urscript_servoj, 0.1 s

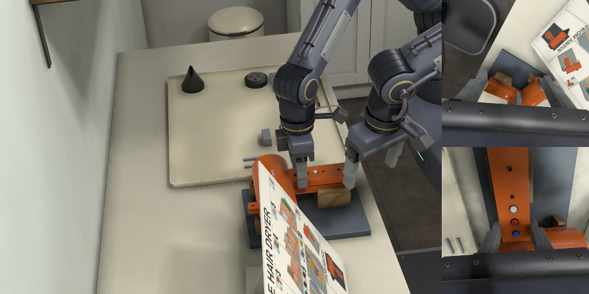R joints -43 60 -10 81 -9 52 43, 449 103 847, -1 0 -100, -1 100 0, 44. L joints 1 -2 -11 120 -10 55 -69, 344 278 977, 9 -18 -98, 88 47 0, 90. Torso joints 484. Base. Camera 617 1322 1810, -1 -81 -58, -99 7 -9
servoj([-0.7581, 1.0469, -0.1705, 1.4160, -0.1497, 0.9102, 0.7573]) # right
rq_move(152) # right
servoj([0.0142, -0.0265, -0.1843, 2.0867, -0.1813, 0.9597, -1.1972]) # left
rq_move(47) # left
set_torso([0.484])
set_base([0.000, 0.000, 0.0000])

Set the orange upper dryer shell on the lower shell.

servoj([-0.7577, 1.0509, -0.1719, 1.4152, -0.1508, 0.9101, 0.7579]) # right
rq_move(166) # right
